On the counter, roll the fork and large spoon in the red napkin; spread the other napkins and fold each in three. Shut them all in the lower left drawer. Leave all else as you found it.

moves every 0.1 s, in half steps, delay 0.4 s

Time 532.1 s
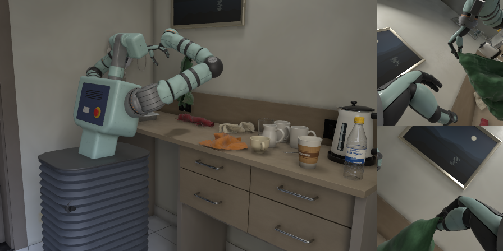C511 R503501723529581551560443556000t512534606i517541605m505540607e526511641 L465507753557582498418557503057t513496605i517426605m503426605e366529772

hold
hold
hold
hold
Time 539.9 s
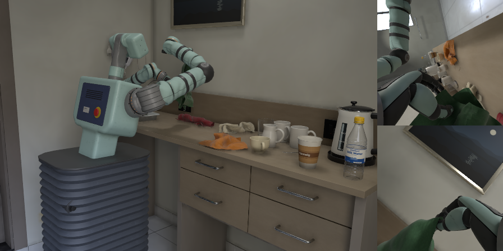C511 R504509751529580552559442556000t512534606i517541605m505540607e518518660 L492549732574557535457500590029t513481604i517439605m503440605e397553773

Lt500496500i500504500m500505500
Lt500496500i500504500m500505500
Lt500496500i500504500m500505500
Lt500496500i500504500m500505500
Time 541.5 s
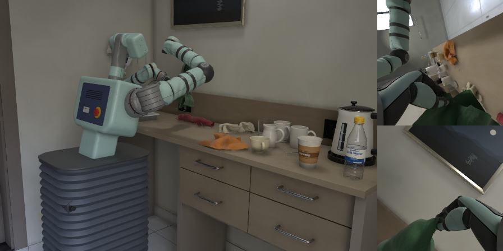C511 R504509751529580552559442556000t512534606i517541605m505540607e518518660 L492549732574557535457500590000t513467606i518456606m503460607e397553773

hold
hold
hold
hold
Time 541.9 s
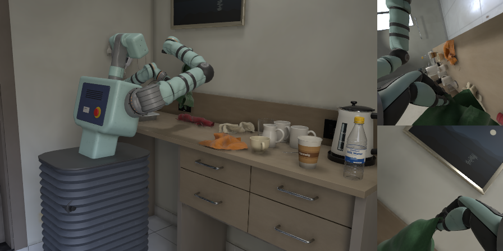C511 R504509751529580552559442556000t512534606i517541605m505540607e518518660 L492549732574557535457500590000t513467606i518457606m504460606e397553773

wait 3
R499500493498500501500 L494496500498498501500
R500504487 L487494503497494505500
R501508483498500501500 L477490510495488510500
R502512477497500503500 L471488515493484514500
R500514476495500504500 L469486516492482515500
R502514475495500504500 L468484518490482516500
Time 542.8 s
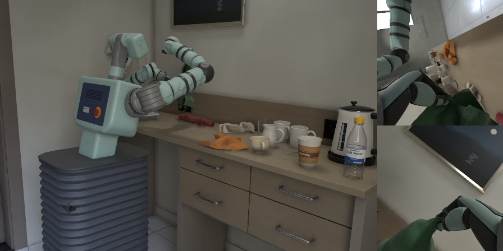C511 R504509751529581551560443556000t512534606i517541605m505540607e518518660 L491549733573558536456500590000t513467606i517457606m505460606e396553773

R501516473495500507500 L469484522487484516500
R499516474495500507500 L471482525485486513500
R499516474494502505500 L471480528482486513500
R496518474494500505500 L472480529482488513500
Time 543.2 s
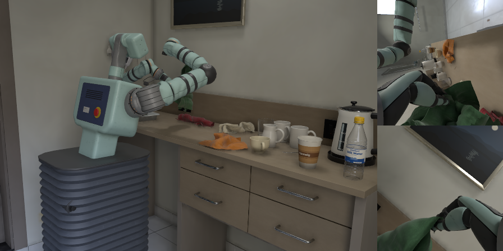C511 R505513746527583549561446558000t512534606i517541605m505540607e521520657 L484547737560569540444500583000t513467606i517457606m505460606e390544775

R495518473494500505500 L472480529482488513500
R498518473494500505500 L472480529482488513500
R498516473494500505500 L474478528482486513500
R497516476495500507500 L475480527484488512500
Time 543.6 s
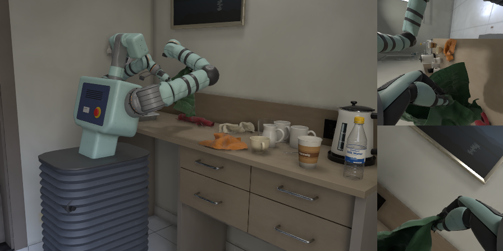C511 R504518740523586546563451560000t512534606i517541605m505540607e524521653 L477544744549580536436505576000t513467606i517457606m505461606e383539775

R499512480 L480486520489490509500
R498506486497500503500 L486490512492494507500
R498502491 L494492505
hold
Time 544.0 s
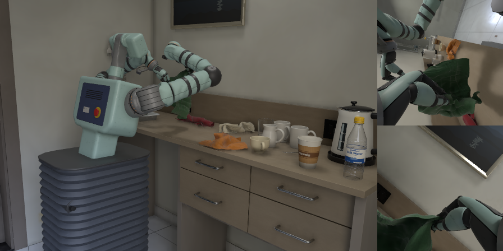C511 R504523735519588542565456562000t512534606i517541605m505540607e526522650 L471540750538588529428508569000t513467606i517457606m505461606e377535774

hold
hold
hold
hold
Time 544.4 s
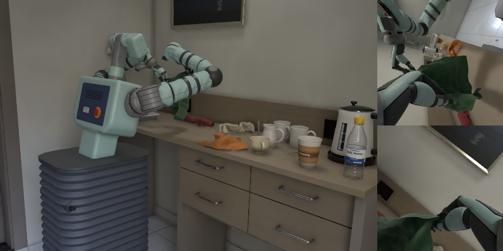C511 R504524734518589541566458562000t512534606i517541605m505540607e527522649 L469539752534590526426509567000t513467606i517457606m505461606e376534774

hold
hold
hold
hold
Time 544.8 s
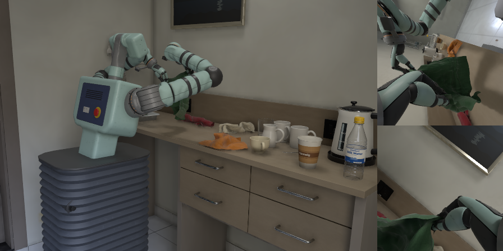C511 R504524734518589541566458562000t512534606i517541605m505540607e527522649 L469539752534590526426509567000t513467606i517457606m505461606e376534774

hold
hold
hold
hold
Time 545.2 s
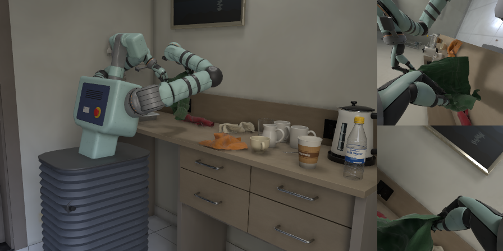C511 R504524734518589541566458562000t512534606i517541605m505540607e527522649 L469539752534590526426509567000t513467606i517457606m505461606e376534774

hold
hold
hold
hold
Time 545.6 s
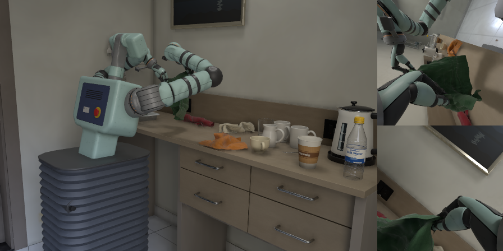C511 R504524734518589541566458562000t512534606i517541605m505540607e527522649 L469539752534590526426509567000t513467606i517457606m505461606e376534774

hold
hold
hold
hold
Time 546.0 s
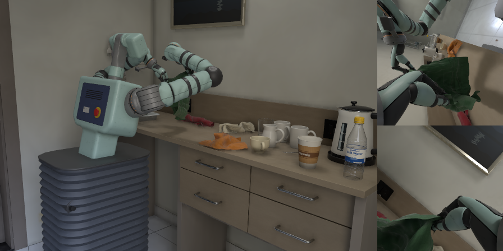C511 R504524734518589541566458562000t512534606i517541605m505540607e527522649 L469539752534590526426509567000t513467606i517457606m505461606e376534774

hold
hold
hold
hold
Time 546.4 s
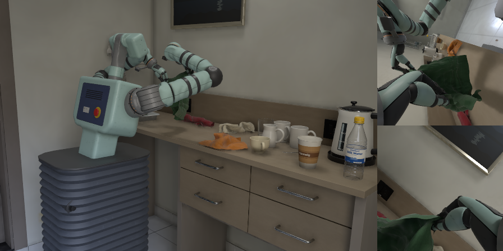C511 R504524734518589541566458562000t512534606i517541605m505540607e527522649 L469539752534590526426509567000t513467606i517457606m505461606e376534774

hold
hold
hold
hold
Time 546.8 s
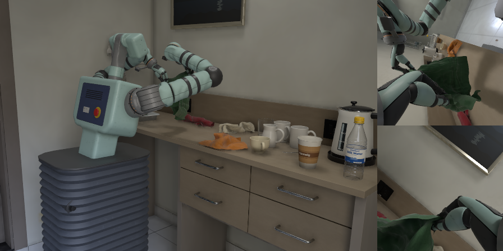C511 R504524734518589541566458562000t512534606i517541605m505540607e527522649 L469539752534590526426509567000t513467606i517457606m505461606e376534774

hold
hold
hold
hold
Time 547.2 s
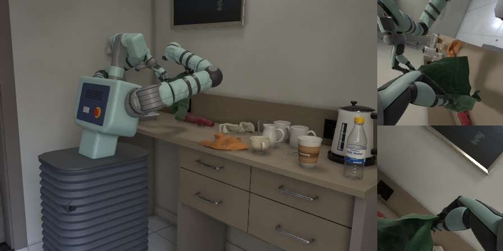C511 R504524734518589541566458562000t512534606i517541605m505540607e527522649 L469539752534590526426509567000t513467606i517457606m505461606e376534774

hold
hold
hold
hold
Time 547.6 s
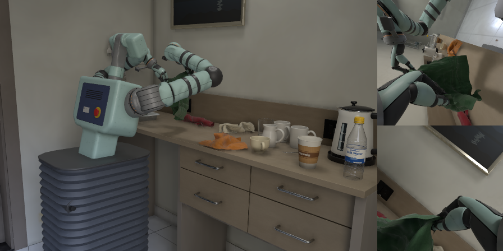C511 R504524734518589541566458562000t512534606i517541605m505540607e527522649 L469539752534590526426509567000t513467606i517457606m505461606e376534774

hold
hold
R495498494498500501500 L494496500498498501500
R489500494497498503500 L487494500496496501500
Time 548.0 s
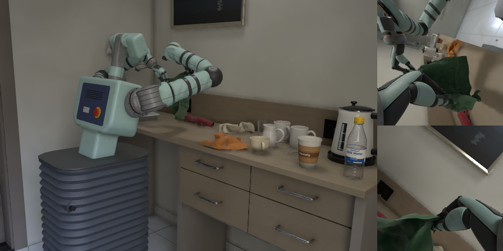C511 R504524734518589541566458562000t512534606i517541605m505540607e527522649 L469539752534590526426509567000t513467606i517457606m505461606e376534774

R478502490492496507500 L479490503491492502500
R470502486489494509500 L470488505489490502500
R466504485489492512500 L466486506487490503500
R463506485488490513500 L464486507485488505500
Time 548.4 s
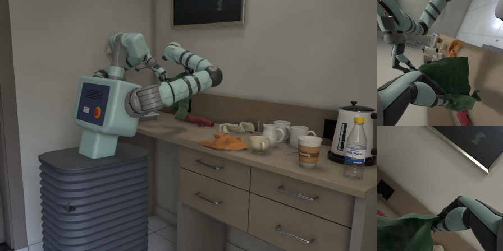C511 R503524733517590540566459563000t512534606i517541605m505540607e527521649 L468539752534591525425509566000t513467606i517457606m505461606e375533774

R463506485485490513500 L464486507485488505500
R463508485485492513500 L461486507485488505500
R463508485486492515500e492498512 L460486506485488505500
R462506483486492515500e492498512 L463488503487488503500
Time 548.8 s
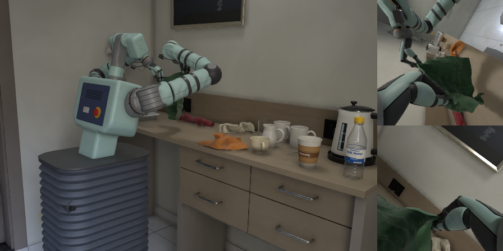C511 R496526731509594534565469569000t512534606i517541605m505540607e526519649 L461537754530593520421513559000t513467606i517457606m505461606e369532773

R465504480485492510500e492494509 L465490499489486502500
R463504479485492507500 L464492492490486501500
R463504479485494510500 L464494489492488499500
R463502479485494510500 L465492488492488499500
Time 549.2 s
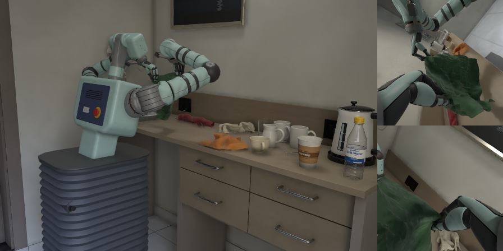C511 R487529728497597524563483576000t512534606i517541605m505540607e524517650 L453535756526596512415517550000t513467606i517457606m505461606e360529770

R465502478484494509500 L465494488492486499500
R465502478484494509500 L464496489492486499500
R465504478485494510500 L463496487493488501500
R466504479487494509500 L465494488493488501500
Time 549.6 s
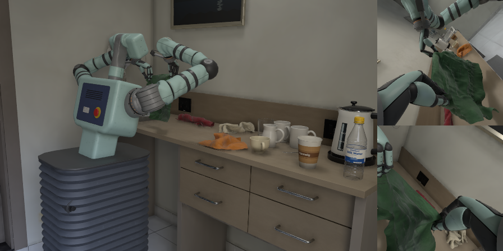C511 R479530724489599512560497580000t512534606i517541605m505540607e522514652 L445534755525597507410520539000t513467606i517457606m505461606e349526765

R467502481485494507500 L468494488492488499500
R470502484487494509500 L471496491492488499500
R478502487491496505500 L478496493494492500500
R488500489494498502500e498506507 L486496493497496500500e491500492
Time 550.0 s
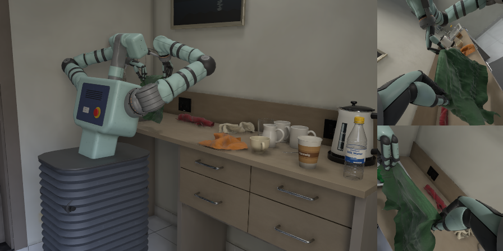C511 R470532718482598498555512583000t512534606i517541605m505540607e519509653 L436533752525597503407523527000t513467606i517457606m505461606e335515750

L493496495498498501500
hold
hold
hold
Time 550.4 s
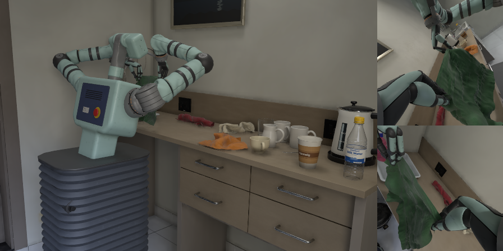C511 R464533716478597490552520583000t512534606i517541605m505540607e517508655 L431533750525597501405525520000t513467606i517457606m505461606e329511742

R499496496
hold
hold
R500500497 L500502497
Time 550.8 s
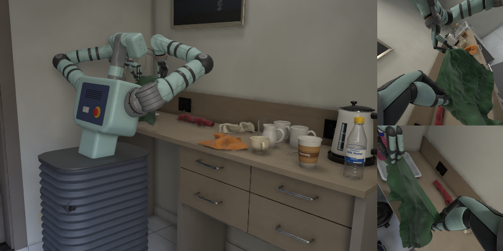C511 R465533716478597490552521583000t512534606i517541605m505540607e517508655 L431533751525597500405524520000t513467606i517457606m505461606e329511742

R500506497 L500506497
R500514497500500503500 L500514497501502502500
R500522497 L499520496
R500530497498500501500 L500530497500502503500
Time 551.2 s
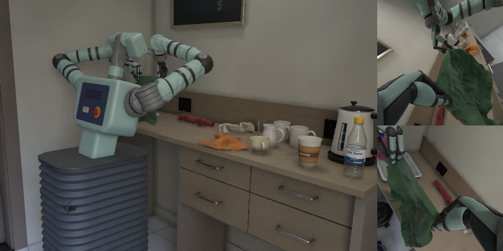C511 R464533716478597490552521583000t512534606i517541605m505540607e517508655 L431533750525597500405524520000t513467606i517457606m505461606e329511742

R502536499496500501500 L502536499501504504500
R504542502497500503500 L504542502501506504500
R510546505497502503500 L507546505502506506500
R513544509497504503500e512546511 L512544508502506506500
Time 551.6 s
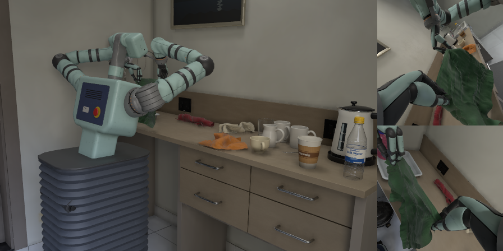C511 R464538716476597489552522583000t512534606i517541605m505540607e518512656 L431538750523597500405523521000t513467606i517457606m505461606e329511742

R516542513498504501500 L515542508502506506500
R517544514498504501500 L516542510502506506500
R519542513498504501500 L516542513501506504500
R520542514498504501500 L517540514501506504500
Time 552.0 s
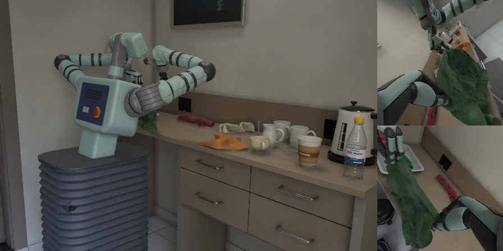C511 R466549718475596487552525581000t512534606i517541605m505540607e521519657 L433549752519598500405519526000t513467606i517457606m505461606e332513747

R523540517498504501500 L519538516502508506500
R525536520500504500500 L521536519504508505500
R527536522502504499500 L525536520503506503500
R527534522500504500500e502546506 L525534520503506503500
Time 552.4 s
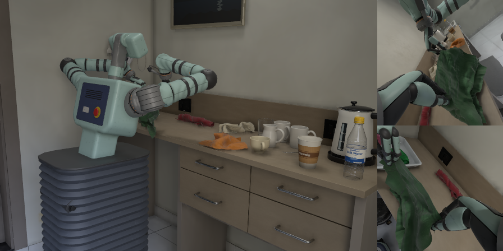C511 R470558721473595486554527580000t512534606i517541605m505540607e522525658 L436558755516599500406515531000t513467606i517457606m505461606e335517752

R525534520500506500500 L525532520504506505500
R527534522 L524532522504506505500
R527534522502504499500 L525534520503506503500
R527532522502504499500 L525532520503504503500
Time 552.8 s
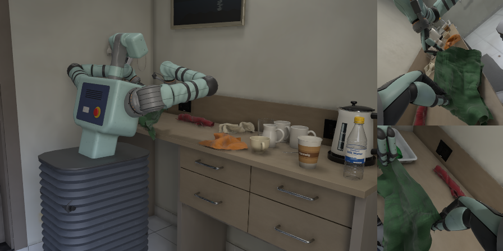C511 R476568727472595486557528577000t512534606i517541605m505540607e523536660 L442568760512599501408511537000t513467606i517457606m505461606e344527762

R528532523503504500500 L527530522503504503500
R529530525503504500500 L529528525504504505500
R529526525502504499500 L529526525505502503500
R531526526503504497500 L531526526507502502500
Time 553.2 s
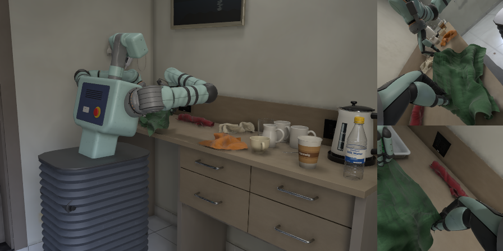C511 R482576733472595487560528575000t512534606i517541605m505540607e523543660 L448576766509600502409508541000t513467606i517457606m505461606e351535768

R531526526503504497500 L531526526507502502500
R531526526503504497500e489532509 L532524525507502502500
R531524526e488532510 L532524525
R534522527503504497500 L532522528506500500500
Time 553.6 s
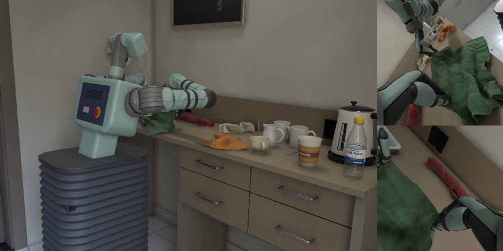C511 R489583739472595489562527574000t512534606i517541605m505540607e522549662 L455583772507600504410504544000t513467606i517457606m505461606e360542772

R535520528 L532520528507500502500
R532516528505502496500 L535516528507500499500
R533512529506500495500 L535512528507498496500
R532510528507500496500 L532508528507496496500
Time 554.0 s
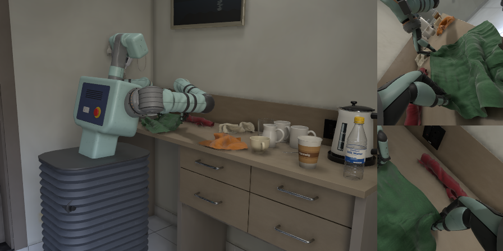C511 R495588745473596490564525573000t512534606i517541605m505540607e520554663 L461589778505600507411502545000t513467606i517457606m505461606e366546774

R529506525507500496500 L529506525506496498500
R524504519505500496500 L524504522506498498500
R519502513 L519502516506498498500
R512500508503500497500 L512500508
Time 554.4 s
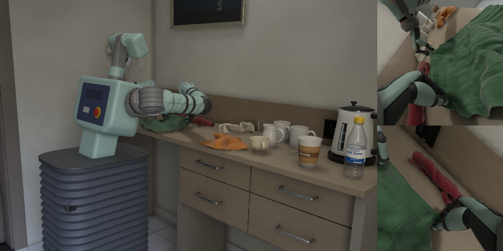C511 R503593752476597493565522573000t512534606i517541605m505540607e517556666 L469593785506599512410500544000t513467606i517457606m505461606e375550775

R507498505 L507498505
R503498500
hold
hold
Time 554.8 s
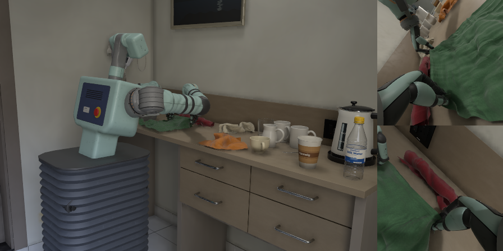C511 R508594757477597495565519573000t512534606i517541605m505540607e515557668 L474594790507599515409500542000t513467606i517457606m505461606e380553775

hold
R502500499 L502498499500502500500
R504502502498502501500 L503502500498504501500
R507504502 L504504502498506501500
R508506503498500501500 L505504503498506501500
R507504505497500503500 L507504502497506500500
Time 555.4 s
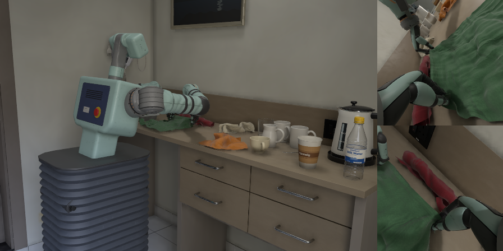C511 R509594758478598496565518574000t512534606i517541605m505540607e515557668 L475595791507599516409500542000t513467606i517457606m505461606e381553775

R504502502 L504504502498506501500
R502500499
hold
L500496497500500500500
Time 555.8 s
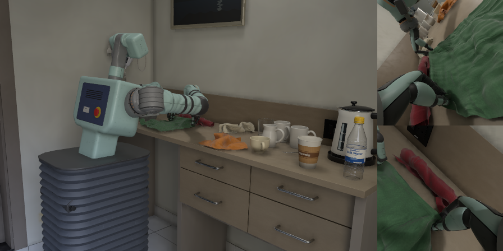C511 R510596759477597495566519573000t512534606i517541605m505540607e513557669 L476596792507599514411500546000t513467606i517457606m505461606e384554775

hold
hold
Lt502478492i499514494m499507496
Rt501512496i500495498m498499498 Lt501488496i500505498m499499498
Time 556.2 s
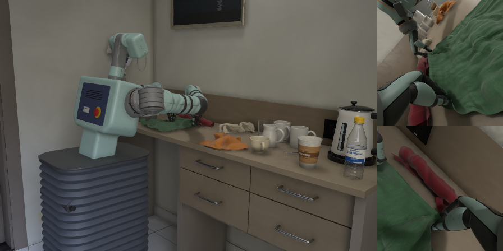C511 R511597760476597494566520573000t512534606i517541605m505540607e512557670 L476597792507599513412500548000t513467606i517457606m505461606e386555774

Rt500493499i501511501m498515500 Lt500506499i501489501m499486500
Rt500481499i500519501m499523499 Lt500521499i500482500m500477500
Rt501480499i500524500m499524499 Lt501522499i500479500m501476499
Rt500482499i500519499m500515499 Lt500518499i500483499m500485499
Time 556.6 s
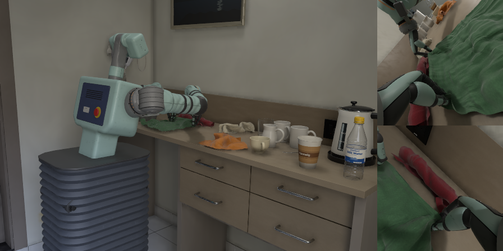C511 R511597760476597494566520573000t512534606i517541605m505540607e512557670 L476597792507599513413500548000t512466606i517457606m503461606e386555774

Rt500491499i500509499 Lt500508499i500491499m500492499
Li500497499
Lm500499500
hold
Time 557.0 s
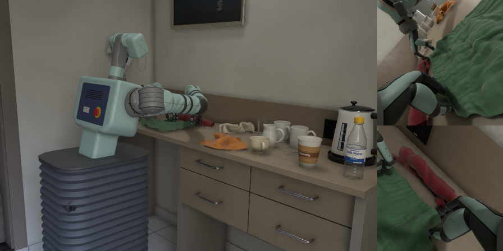C511 R511597760476597494566520573030t513519605i518560606m504562606e512557670 L476597792507599513412500548031t513483605i518439606m503438606e386555774

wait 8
R505494493 L499490496
R508492488 L497484497
R513488481 L497474497
R517486477 L496466495
